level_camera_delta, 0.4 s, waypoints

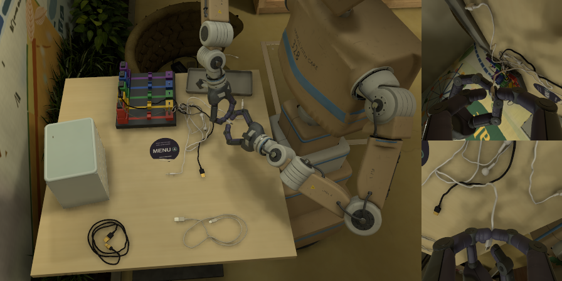R 62 1027 797, 22 95 -22, 65 3 76, 0, tips 0 -8 130, 0 7 130. L 70 1019 789, -61 26 75, -39 72 -57, 14, tips 0 16 130, 0 -15 131. Base. Camera 1124, 1 82 57, 100 -1 0

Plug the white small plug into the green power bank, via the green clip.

R500500500t500512492i500482488 L500500500500500500488t500494500i500507500 B500500500
